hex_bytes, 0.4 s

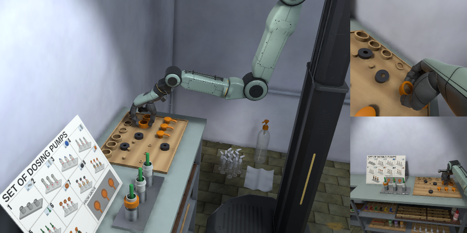R -109 849 1413, 0 100 0, -97 0 23, 38, tips 20 27 148, 31 84 150, 9 85 150, -13 49 74. Camera 883, 2 50 87, 100 -4 0

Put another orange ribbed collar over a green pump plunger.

AD172D5E8800800800CAB8008008008008008008008008008008117CC
